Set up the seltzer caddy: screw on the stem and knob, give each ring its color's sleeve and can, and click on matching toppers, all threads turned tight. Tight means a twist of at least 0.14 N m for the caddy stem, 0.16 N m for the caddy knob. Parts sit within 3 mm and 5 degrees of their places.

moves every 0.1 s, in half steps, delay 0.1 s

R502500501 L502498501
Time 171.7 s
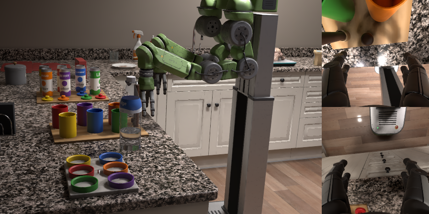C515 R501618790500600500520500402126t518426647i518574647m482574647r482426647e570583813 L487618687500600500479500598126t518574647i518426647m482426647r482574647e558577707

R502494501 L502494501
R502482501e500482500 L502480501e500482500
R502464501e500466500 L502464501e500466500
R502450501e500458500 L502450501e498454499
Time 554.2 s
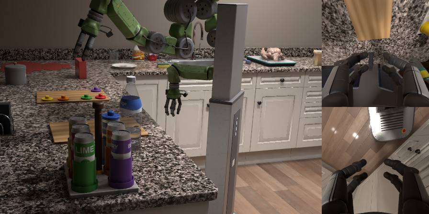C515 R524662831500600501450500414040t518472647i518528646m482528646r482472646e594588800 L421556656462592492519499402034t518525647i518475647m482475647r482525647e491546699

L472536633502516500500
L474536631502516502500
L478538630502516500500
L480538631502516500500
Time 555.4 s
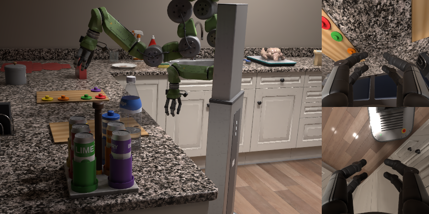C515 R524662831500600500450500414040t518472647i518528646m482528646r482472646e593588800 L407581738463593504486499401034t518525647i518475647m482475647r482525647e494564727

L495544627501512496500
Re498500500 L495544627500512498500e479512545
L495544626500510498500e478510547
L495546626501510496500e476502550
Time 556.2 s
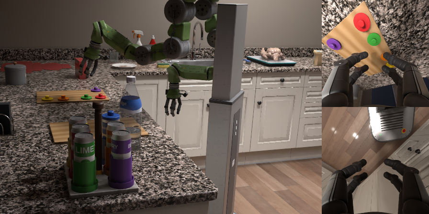C515 R524662832500600500450500414040t518472647i518528646m482528646r482472646e594589800 L404602796470595508472499404034t518525647i518475647m482475647r482525647e483565751

L502546625502504498500
L502546623
L505546619502502500500
L507546609502502500500
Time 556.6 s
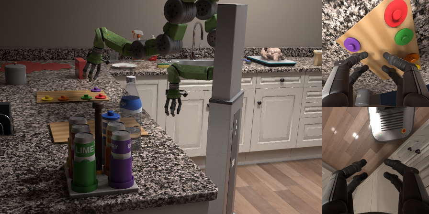C515 R524662832500600500450500414040t518472647i518528646m482528646r482472646e594588800 L404612822472596508469499405034t518525647i518475647m482475647r482525647e478558767

L506540585
L503530556
L501516525
L499502504
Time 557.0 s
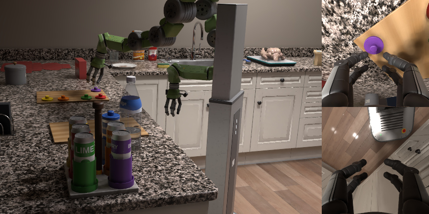C515 R524663832500600500450500414040t518472647i518528646m482528646r482472646e594588800 L406620838472596508468499405034t518525647i518475647m482475647r482525647e475552776

hold
hold
hold
hold
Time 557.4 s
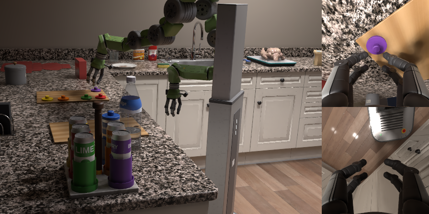C515 R524662832500600500450500414040t518472647i518528646m482528646r482472646e594588800 L405621839472596509468500405034t518525647i518475647m482475647r482525647e475551777

L501500496
L502500492
hold
hold
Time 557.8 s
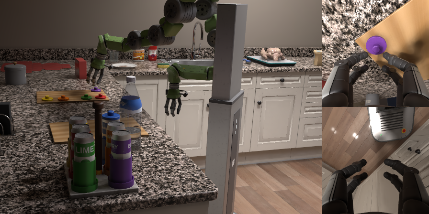C515 R524663832500600500450500414040t518472647i518528646m482528646r482472646e594588800 L405621839472596509468500405034t518525647i518475647m482475647r482525647e475552776

hold
L500498498
L500500498
L500514498
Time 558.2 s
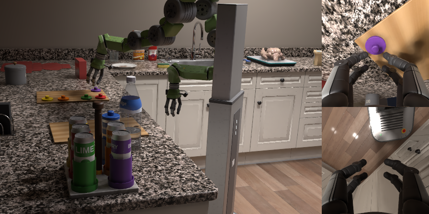C515 R524663832500600500450500414040t518472647i518528646m482528646r482472646e594588800 L405621838472596509468500405034t518525647i518475647m482475647r482525647e475552776

L500528498
L500532498
L503528496
L503514496
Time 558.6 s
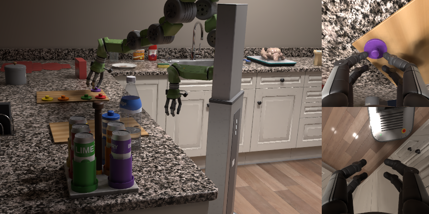C515 R524663832500600500450500414040t518472647i518528646m482528646r482472646e594588800 L405627839472596509468500405033t518525647i518475647m482475647r482525647e474552777

L503504496
hold
Li500499500
Lt500497500i500502500m500503500r500497500
Lt500492500i500508500m500509500r500491500
Lt500488500i500511500m500511500r500489500
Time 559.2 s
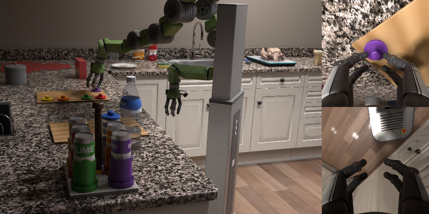C515 R524663832500600500450500414040t518472647i518528646m482528646r482472646e594588800 L405627839472595510468500405033t518525647i518476646m482476647r482524647e474552777

L503504496t500495499i500507499m500507498r500493498
Lt500488495i500517493m500518492r500482492
Lt500482491i500526487m500525487r500475487
Lt500481491i500527487m500522488r500478488
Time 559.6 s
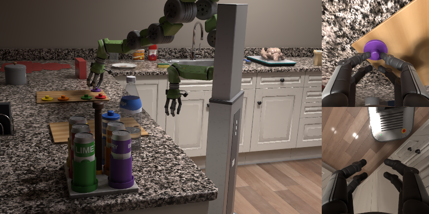C515 R524663832500600500450500414040t518472647i518528646m482528646r482472646e594588800 L405627839472595509468500405018t518517646i518483646m482489644r482511644e474552777

Lt500481492m500517492r500483492
Li500527488
hold
hold
L503486495
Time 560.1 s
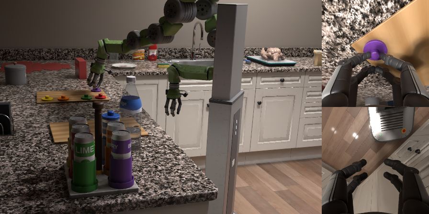C515 R524662832500600500450500414040t518472647i518528646m482528646r482472646e594588800 L405628839472595509468500405016t518515646i518484645m482495642r482505642e474552777

L504472489
L507464467500498500500t501484493i500523490m500513493r500487493
L512466439t501490497i500515495m500505498r500495498
L514468411500496498500t500488495i500517493m500508496r500492496
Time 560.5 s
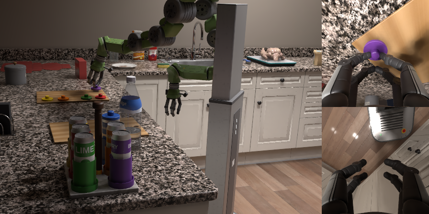C515 R524663832500600500450500414040t518472647i518528646m482528646r482472646e594588800 L406623836472596509469500405016t518516646i518484646m482495642r482505642e476555774

L510470396498494498500t500486494i500520491m500511495r500489495
L508474389498492498500t500483493i500523490m500514493r500487493
L508476389498492498500t500482491i500526487m500516491r500484491
L510478388498492498500t500481491i500527487m500517491r500483491e529532436
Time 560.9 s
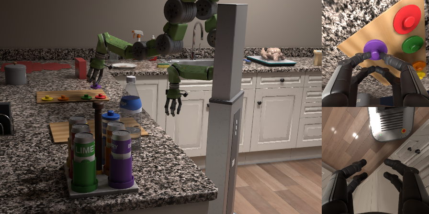C515 R524662831500600500450500414040t518472647i518528646m482528646r482472646e594588800 L408616813472596508473500404016t518516646i518484646m482495643r482506643e484565756

L510480388498490500500e530528441
L512482390500488500500e532526443
L512482390500488502500
L510488390498488502500
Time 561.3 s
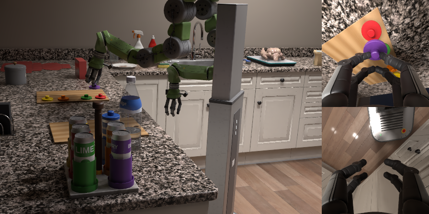C515 R524663832500600500450500414040t518472647i518528646m482528646r482472646e594588800 L410612790472596507480501402016t518515646i518484646m482495643r482505643e491571744

L507496393498486500500
L507504414500488500500
L505508442500492500500
L504506470t500484493i500524489m500513493r500487493
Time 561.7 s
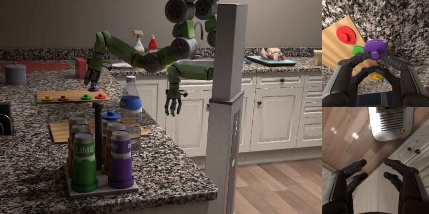C515 R524662831500600500450500414040t518472647i518528646m482528646r482472646e593588800 L411612771470595504488501401016t518515646i518484646m482495643r482505643e497574736

L502502490t500490496i500515494m500505498r500495498
L502500498t500493497i500512496m500502499r500498499
Lt500492497
hold
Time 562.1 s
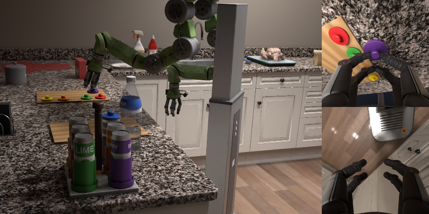C515 R524662832500600500450500414040t518472647i518528646m482528646r482472646e594588800 L411613768471596504489500401017t518516646i518484646m482494643r482506643e497574735

hold
hold
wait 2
B498503500
B490511500
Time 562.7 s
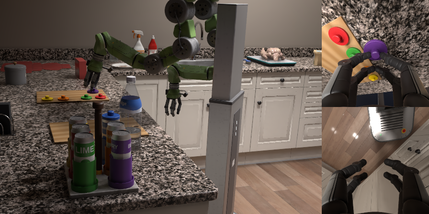C515 R524662831500600500450500414040t518472647i518528646m482528646r482472646e594588800 L412613768471596503489500401017t518516646i518484646m482494643r482506643e497574735

L504498499 B480523499
L506498491 B471534499
B465542498
B461545499
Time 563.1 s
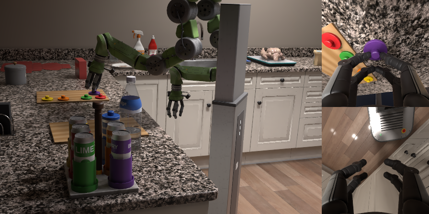C515 R528663820500600500449500414040t518472647i518528646m482528646r482472646e597588790 L416613757471596503489500401017t518516646i518484646m482494643r482506643e501574725

B462543499
B468537499
B477528499
B487516499
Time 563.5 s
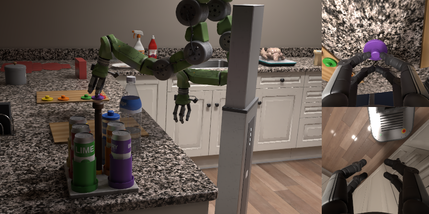C515 R536662795500600501449501414040t518472647i518528646m482528646r482472646e604588767 L423612732470595504488501401017t518516646i518484646m482494643r482506643e508574703

hold
hold
hold
hold
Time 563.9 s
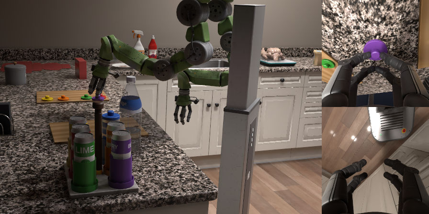C515 R536663794500600500449500414040t518472647i518528646m482528646r482472646e605588762 L423613732471596504488500401017t518516646i518484646m482494643r482506643e509574698

hold
hold
L501486476500496500500 B500500500
L496474456500490500500i501512496
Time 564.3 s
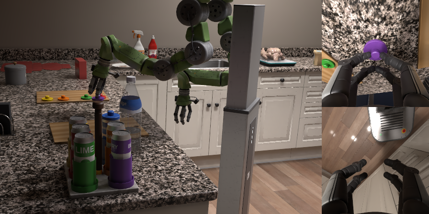C515 R536662793500600501449500414040t518472647i518528646m482528646r482472646e606588762 L424612730471596503489500401017t518516646i518484646m482494643r482506643e509574698

L491460431500484500500i501512496
L491452409500478498500i501512496
L495446389500480498500i501512496
L499446380498484498500t500489496i501515494m500506497r500494497
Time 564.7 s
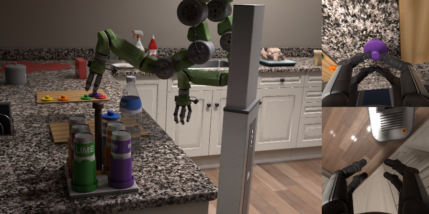C515 R536663794500600500449500414040t518472647i518528646m482528646r482472646e606588762 L422604715471596500501501400017t518516646i518483646m482494643r482506643e509572695

L501446376498486498500t500487495i501518492m500509496r500491496
L503448378499486496500t500485494i501521491m500511495r500489495
L505450379499486496500t500484493i501524489m500514493r500486493
L505452379499484496500t500482491i501526487m500516491r500484491
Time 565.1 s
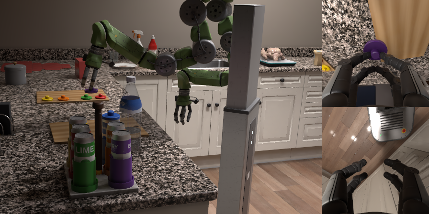C515 R536662794500600500449500414040t518472647i518528646m482528646r482472646e606588762 L422593689473596498511501401016t518516646i518484646m482494643r482506643e508567688

L507452377499484496500t500481491i501527486m500517490r500483490
L510452376499486496500i502527487
L511454378501486496500i502527487m500517491r500483491
L513454378501486496500i502527487e476468457
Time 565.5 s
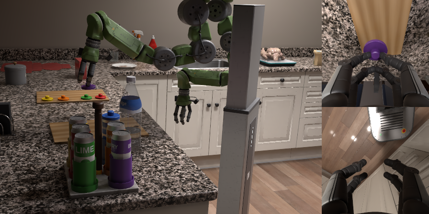C515 R536662794500600500449500414040t518472647i518528646m482528646r482472646e605588762 L423584664477597496522501402016t518515646i518484646m482495642r482505642e505560681

L513452378498486498500t500484493i502524489m500513493r500487493
L513450378498486498500t500486494i502521491m500511495r500489495
L517448381498486498500t500488496i502518493m500508497r500492497
L519446381498488498500t500486494i502520491m500510495r500490495
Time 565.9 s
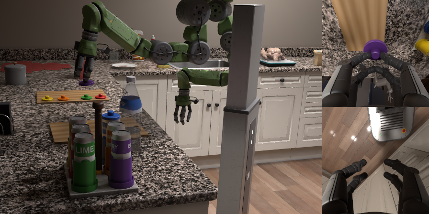C515 R536662794500600500449500414040t518472647i518528646m482528646r482472646e605588762 L426572634480598494533501405016t518516646i518484646m482494643r482506643e498549668

L521446382498490500500t500484493i502523490m500513493r500487493
L523444382498490500500t500482491i502525488m500516491r500484491
L526444385500492500500t500481491i502527487m500517491r500483491
Re502500500 L528444385498492502500i502527487e497434440
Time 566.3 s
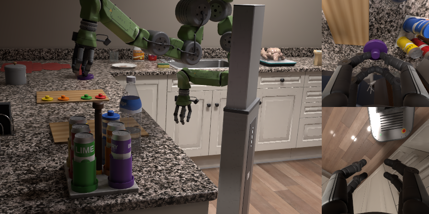C515 R536662794500600500449500414040t518472647i518528646m482528646r482472646e605588762 L429563612481598493538501408016t518516646i518484646m482495643r482505643e495541659

Re502500500 L532446386497492504500i502527487e503436442
L538446387497492504500i502527487
L542448388497492504500i502527487
L544452388495494503500i502527487
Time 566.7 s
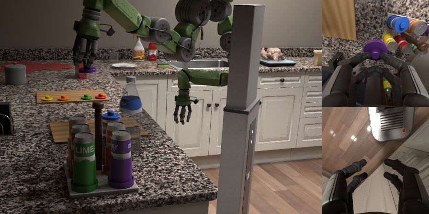C515 R536662794500600500449500414040t518472647i518528646m482528646r482472646e605588762 L436552588480598492543501410016t518515646i518484646m482495643r482505643e495528645

L548456387495494505500i502527487
L552460388495494505500i502527487
L560464389495488505500i502527487
L563472392495482505500i502527487
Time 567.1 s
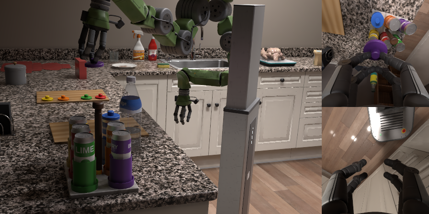C515 R536662794500600500449500414040t518472647i518528646m482528646r482472646e605588762 L448542561478597489549501413016t518515646i518484646m482495643r482505643e498516627

L569490395495480505500i502527487
L571512397495480505500i502527487
L566544409495480503500i502527487
L560572422495484503500i502527487
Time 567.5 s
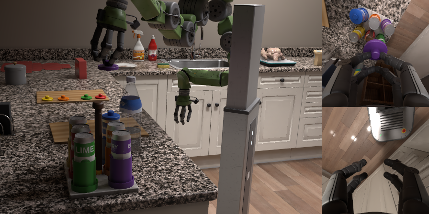C515 R536662794500600500449500414040t518472647i518528646m482528646r482472646e605588762 L461543541477596485559502419016t518515646i518484646m482495643r482505643e503512617

L548602442495488503500i502527487
L532618461495490503500i502527487
L518624479496494501500i502527487
L508618491i502527487
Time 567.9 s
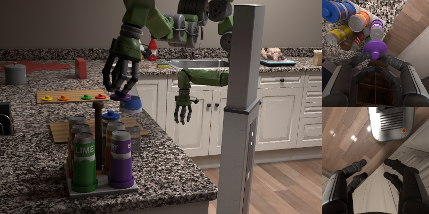C515 R536662794500600500449500414040t518472647i518528646m482528646r482472646e605588762 L470564529477595482566502425016t518515646i518484646m482495643r482505643e509523612

L502598498i502527487
L502570502498498502500i502527487
L502534502i503527487
L501512504498500500500t500487495i503520492m500509496r500491496
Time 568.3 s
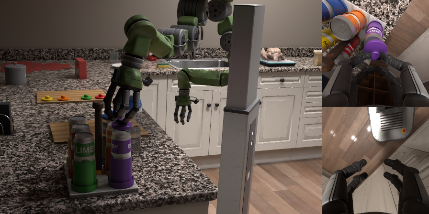C515 R536662794500600500449500414040t518472647i518528646m482528646r482472646e605588762 L471582528476595480567501425016t518515646i518484646m482495643r482505643e510535613

Lt500493497i503512495m500502499r500498499
Li503512496
Lt500492497i503512496
Li503512496
L499498504i503512496
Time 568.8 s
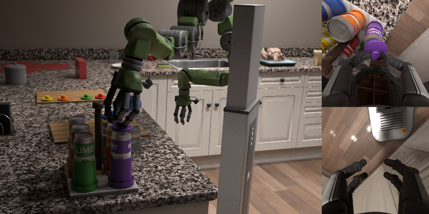C515 R536662794500600500449500414040t518472647i518528646m482528646r482472646e605588762 L471583528477595480566500425017t518517646i518484646m482494643r482506643e510536613

L499496506i503512496
Li503512496
Li503512496
Li503512496
Li503512496
L499504506i503512496
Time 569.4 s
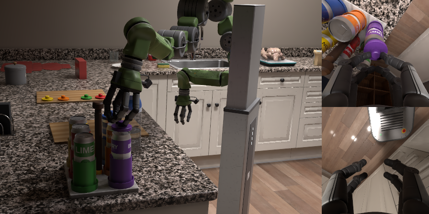C515 R536662794500600500449500414040t518472647i518528646m482528646r482472646e605588762 L471583529477595480566500425017t518517646i518484646m482494643r482506643e510537614

L498514510i503512495
L498522512i503512495
L500522508i503512496
L501520504i503512496
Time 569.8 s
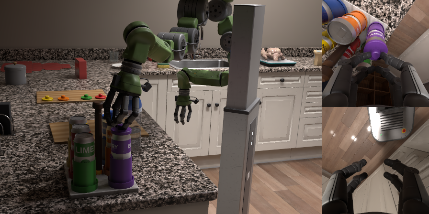C515 R536662794500600500449500414040t518472647i518528646m482528646r482472646e605588762 L470587530477595480566500425017t518517646i518484646m482494643r482506643e510540615

L502520502i503512496
L502522502t500490497i503514495m500505498r500495498
L501530504t500488495i503516493m500507496r500493496
L502534502t500486495i503519492m500510495r500490495
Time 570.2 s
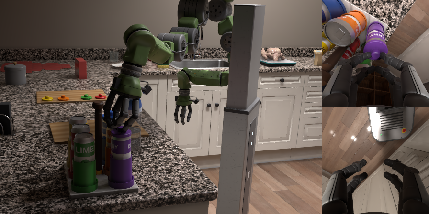C515 R536662794500600500449500414040t518472647i518528646m482528646r482472646e605588762 L471587530476595479566500425017t518516646i518484646m482494643r482506643e510540615

Lt500484494i500522491m500513494r500487494
Lt500482492i500525489m500515492r500485492
Lt500481492i500527488m500517491r500483491
hold
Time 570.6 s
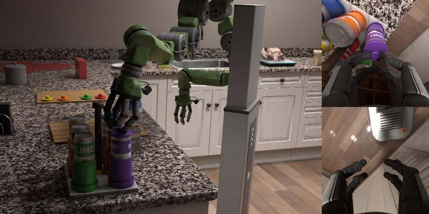C515 R536663794500600500449500414040t518472647i518528646m482528646r482472646e605588762 L471588530477595479567499425016t518516646i518484645m482495642r482505642e510540615

L499522504t501480491i500528487
L499506504e502508502
L500490502e500502500
L500474502e503492496
L502468502e500488498
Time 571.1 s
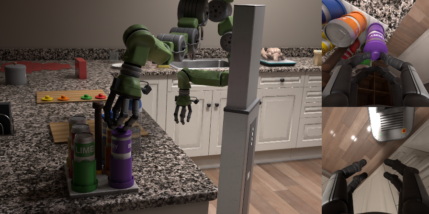C515 R536662794500600501449500414040t518472647i518528646m482528646r482472646e606589762 L471588530477595480566500425016t518515646i518484645m482495642r482505642e510540615

L501472504e500490498
Le500494498
hold
L502494502
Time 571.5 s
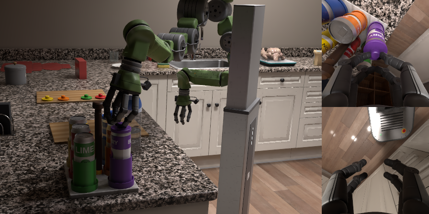C515 R536662794500600500449500414040t518472647i518528646m482528646r482472646e605589762 L470584530477595480566500425016t519515646i518484646m482495642r482505642e510539615

hold
L502494502
hold
L504494503
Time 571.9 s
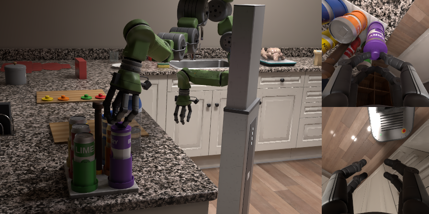C515 R536662794500600501449500414040t518472647i518528646m482528646r482472646e605588762 L470584530477595480566500425016t519515646i518484646m482495642r482505642e510539615

hold
hold
hold
Li501528486
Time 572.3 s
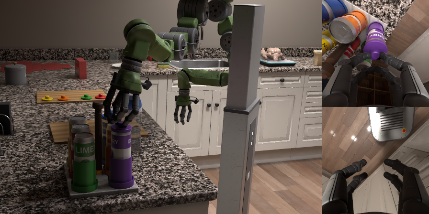C515 R536662794500600500449500414040t518472647i518528646m482528646r482472646e605588762 L471584530476595480566500425016t519515646i518484646m482495642r482505642e510539615

L501498504i501528486
L501508506i502528486
L501518506i502528486
L501514506i502528486
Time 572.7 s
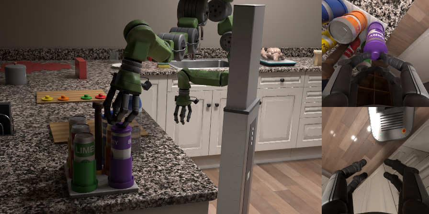C515 R536662794500600500449500414040t518472647i518528646m482528646r482472646e605588762 L471585530476595480566500425016t519515646i518484646m482495642r482505642e510540615

Li502528486
Lt499481492i502528486
Li502528486
L501496504i502528486
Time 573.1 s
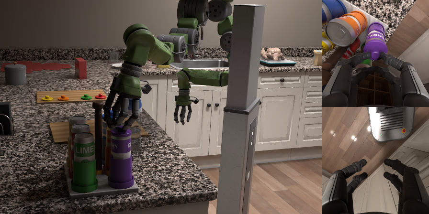C515 R536662794500600500449500414040t518472647i518528646m482528646r482472646e605588762 L470587530477595480566500425016t519515646i518484646m482495642r482505642e510541615

Lt500481491i502528486
Li502528486
L501496506i502528486
Li502528486
Li502528486
